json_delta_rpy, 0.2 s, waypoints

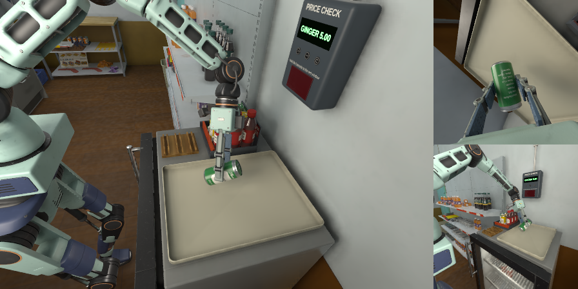R 561 -130 96, -13 -49 -86, 53 70 -48, 51. Base. Camera 421 -515 536, 22 74 -64, 97 -25 5

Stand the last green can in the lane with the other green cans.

{"arm": {"position": {"x": -2.1, "y": 25.5, "z": 10.7}, "rotation": {"roll": -9.9, "pitch": -13.4, "yaw": -6.6}, "grip": 0.33}, "base": {"forward": 0.2, "left": -0.1, "turn_left": 0.0}}
